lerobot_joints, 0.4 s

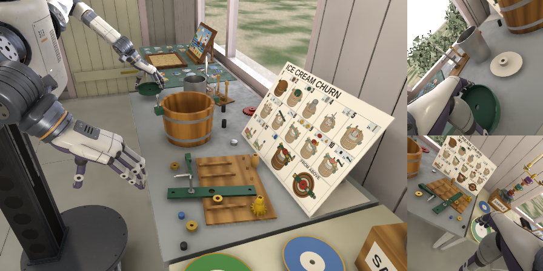R joints 20 141 -57 133 -44 6 159, 324 -467 989, 0 0 -100, 100 0 0, 96, tips 15 -12 123, 21 106 124, 4 106 125, -13 107 122, -28 104 102. L joints 22 98 -58 126 39 -27 52, 397 393 825, 0 0 -100, -98 18 0, 96, tips 16 17 121, 21 -108 123, 3 -107 125, -13 -104 122, -27 -98 106. Torso joints 667. Base. Camera 431 -895 1341, 15 83 -53, 98 -18 0
{"right_j1.pos": 19.5, "right_j2.pos": 141.1, "right_j3.pos": -56.6, "right_j4.pos": 133.4, "right_j5.pos": -43.9, "right_j6.pos": 6.5, "right_j7.pos": 159.2, "right_grip.pos": 100, "right_thumb_x.pos": 14.9, "right_thumb_y.pos": -12.0, "right_thumb_z.pos": 123.1, "right_index_x.pos": 21.1, "right_index_y.pos": 105.6, "right_index_z.pos": 124.2, "right_middle_x.pos": 3.9, "right_middle_y.pos": 106.3, "right_middle_z.pos": 125.3, "right_ring_x.pos": -12.6, "right_ring_y.pos": 106.7, "right_ring_z.pos": 121.6, "right_little_x.pos": -28.2, "right_little_y.pos": 104.4, "right_little_z.pos": 102.2, "left_j1.pos": 22.4, "left_j2.pos": 97.7, "left_j3.pos": -58.2, "left_j4.pos": 125.9, "left_j5.pos": 38.9, "left_j6.pos": -27.5, "left_j7.pos": 52.2, "left_grip.pos": 100, "left_thumb_x.pos": 16.2, "left_thumb_y.pos": 16.8, "left_thumb_z.pos": 120.6, "left_index_x.pos": 21.2, "left_index_y.pos": -107.6, "left_index_z.pos": 123.5, "left_middle_x.pos": 3.5, "left_middle_y.pos": -106.7, "left_middle_z.pos": 125.4, "left_ring_x.pos": -12.9, "left_ring_y.pos": -103.8, "left_ring_z.pos": 121.6, "left_little_x.pos": -27.3, "left_little_y.pos": -97.9, "left_little_z.pos": 105.7, "t1.pos": 667.0, "forward.pos": 0.0, "left.pos": 0.0, "turn_left.pos": 0.0}

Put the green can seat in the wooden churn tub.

{"right_j1.pos": 19.5, "right_j2.pos": 141.1, "right_j3.pos": -56.6, "right_j4.pos": 133.4, "right_j5.pos": -43.9, "right_j6.pos": 6.4, "right_j7.pos": 159.2, "right_grip.pos": 100, "right_thumb_x.pos": 14.9, "right_thumb_y.pos": -12.0, "right_thumb_z.pos": 123.1, "right_index_x.pos": 21.1, "right_index_y.pos": 105.6, "right_index_z.pos": 124.3, "right_middle_x.pos": 3.9, "right_middle_y.pos": 106.3, "right_middle_z.pos": 125.3, "right_ring_x.pos": -12.6, "right_ring_y.pos": 106.7, "right_ring_z.pos": 121.6, "right_little_x.pos": -28.2, "right_little_y.pos": 104.3, "right_little_z.pos": 102.2, "left_j1.pos": 26.4, "left_j2.pos": 89.1, "left_j3.pos": -42.6, "left_j4.pos": 131.8, "left_j5.pos": 59.0, "left_j6.pos": -45.5, "left_j7.pos": 32.5, "left_grip.pos": 98, "left_thumb_x.pos": 14.0, "left_thumb_y.pos": 3.8, "left_thumb_z.pos": 123.0, "left_index_x.pos": 20.7, "left_index_y.pos": -95.9, "left_index_z.pos": 127.2, "left_middle_x.pos": 3.9, "left_middle_y.pos": -99.9, "left_middle_z.pos": 126.4, "left_ring_x.pos": -12.5, "left_ring_y.pos": -100.7, "left_ring_z.pos": 122.2, "left_little_x.pos": -27.5, "left_little_y.pos": -99.8, "left_little_z.pos": 105.2, "t1.pos": 667.0, "forward.pos": 0.0, "left.pos": 0.0, "turn_left.pos": 0.0}
